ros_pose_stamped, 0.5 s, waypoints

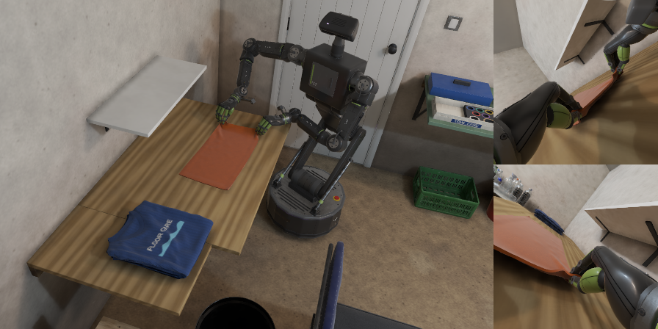R 485 -341 32, 60 14 -78, 76 19 62, 0, tips 15 42 124, 22 50 126, 3 46 125, -13 47 122, -28 49 109. L 394 -155 30, 68 -23 -69, -66 22 -72, 0, tips 15 -43 124, 22 -52 126, 3 -48 126, -13 -47 122, -27 -49 109. Base. Camera 1789 996 1327, -57 -50 -65, -70 71 7
right_pose: {position: {x: 0.4850, y: -0.3410, z: 0.0317}, orientation: {x: 0.580, y: 0.745, z: 0.257, w: 0.205}}
right_gripper: {position: 0.0000}
right_thumb: {thumb_x: 0.0153, thumb_y: 0.0418, thumb_z: 0.1243}
right_index: {index_x: 0.0216, index_y: 0.0504, index_z: 0.1257}
right_middle: {middle_x: 0.0033, middle_y: 0.0456, middle_z: 0.1247}
right_ring: {ring_x: -0.0126, ring_y: 0.0467, ring_z: 0.1220}
right_little: {little_x: -0.0279, little_y: 0.0486, little_z: 0.1094}
left_pose: {position: {x: 0.3938, y: -0.1549, z: 0.0304}, orientation: {x: -0.538, y: 0.746, z: -0.317, w: 0.230}}
left_gripper: {position: 0.0000}
left_thumb: {thumb_x: 0.0147, thumb_y: -0.0433, thumb_z: 0.1237}
left_index: {index_x: 0.0219, index_y: -0.0520, index_z: 0.1262}
left_middle: {middle_x: 0.0034, middle_y: -0.0484, middle_z: 0.1255}
left_ring: {ring_x: -0.0126, ring_y: -0.0465, ring_z: 0.1217}
left_little: {little_x: -0.0273, little_y: -0.0493, little_z: 0.1093}
base: {forward: 0.0000, left: 0.0000, turn_left: 0.000}

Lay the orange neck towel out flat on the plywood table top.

right_pose: {position: {x: 0.4849, y: -0.3413, z: 0.0303}, orientation: {x: 0.578, y: 0.745, z: 0.261, w: 0.207}}
right_thumb: {thumb_x: 0.0217, thumb_y: 0.0849, thumb_z: 0.0964}
right_index: {index_x: 0.0181, index_y: 0.0233, index_z: 0.1116}
right_middle: {middle_x: 0.0055, middle_y: 0.0341, middle_z: 0.1172}
right_ring: {ring_x: -0.0126, ring_y: 0.0466, ring_z: 0.1220}
right_little: {little_x: -0.0278, little_y: 0.0485, little_z: 0.1094}
left_pose: {position: {x: 0.3933, y: -0.1553, z: 0.0290}, orientation: {x: -0.538, y: 0.747, z: -0.317, w: 0.229}}
left_thumb: {thumb_x: 0.0222, thumb_y: -0.0839, thumb_z: 0.0972}
left_index: {index_x: 0.0181, index_y: -0.0239, index_z: 0.1109}
left_middle: {middle_x: 0.0055, middle_y: -0.0344, middle_z: 0.1174}
left_little: {little_x: -0.0272, little_y: -0.0492, little_z: 0.1093}
base: {forward: -0.0001, left: 0.0000, turn_left: 0.000}
